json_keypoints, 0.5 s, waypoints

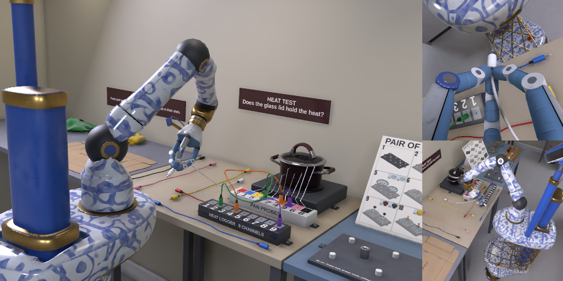R 350 -30 149, -69 2 -73, 68 38 -63, 2, tips 0 -10 147, 7 4 146, -8 3 147. Base. Camera -822 -814 590, 84 48 -24, 50 -87 4
{"arm": {"points": [432.5, -32.4, 235.8, 342.7, -33.9, 155.5, 357.6, -25.7, 141.7], "thumb": [0.0, -10.2, 146.5], "index": [7.1, 3.7, 146.1], "middle": [-8.0, 3.4, 146.8]}, "base": [0.0, 0.0, 0.000]}

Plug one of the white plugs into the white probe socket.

{"arm": {"points": [439.3, -79.7, 298.5, 367.8, -80.5, 201.6, 379.9, -66.2, 194.6], "thumb": [0.0, -4.1, 143.4], "index": [3.6, -0.7, 143.8], "middle": [-4.6, -0.1, 144.4]}, "base": [-0.1, 0.2, 0.000]}
